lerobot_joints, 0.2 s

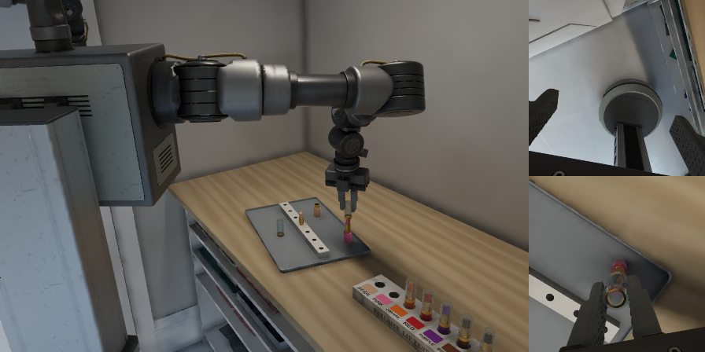R joints 77 79 -101 105 -60 -15 134, 411 -552 121, 16 -6 -99, -36 -93 0, 21. L joints 130 21 -129 85 -71 39 147, 578 257 435, 0 0 -100, 0 -100 0, 110. Torso joints 878. Camera -712 -467 675, 92 12 -38, 11 -99 -5
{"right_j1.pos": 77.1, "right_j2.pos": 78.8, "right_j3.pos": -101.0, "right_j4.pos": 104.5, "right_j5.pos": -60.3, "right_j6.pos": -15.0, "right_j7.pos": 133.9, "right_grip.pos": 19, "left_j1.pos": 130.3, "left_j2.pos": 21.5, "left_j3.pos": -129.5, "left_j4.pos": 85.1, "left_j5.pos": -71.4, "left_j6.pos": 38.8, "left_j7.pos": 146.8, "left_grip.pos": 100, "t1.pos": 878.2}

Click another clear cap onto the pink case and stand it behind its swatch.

{"right_j1.pos": 77.3, "right_j2.pos": 77.6, "right_j3.pos": -105.8, "right_j4.pos": 102.8, "right_j5.pos": -55.5, "right_j6.pos": -15.4, "right_j7.pos": 132.9, "right_grip.pos": 0, "left_j1.pos": 130.4, "left_j2.pos": 21.5, "left_j3.pos": -129.5, "left_j4.pos": 85.0, "left_j5.pos": -71.4, "left_j6.pos": 38.8, "left_j7.pos": 146.8, "left_grip.pos": 100, "t1.pos": 877.7}
